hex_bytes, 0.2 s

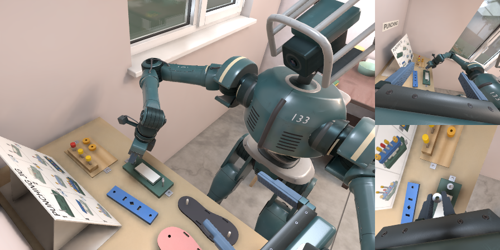R -133 675 579, -34 94 5, 13 0 99, 21. L 114 338 208, -57 18 80, 76 -27 60, 110. Base. Camera 782, 6 66 75, 100 -9 0

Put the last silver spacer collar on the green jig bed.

60175274D7BC7FC8C4FFF800800800800800800000800800800
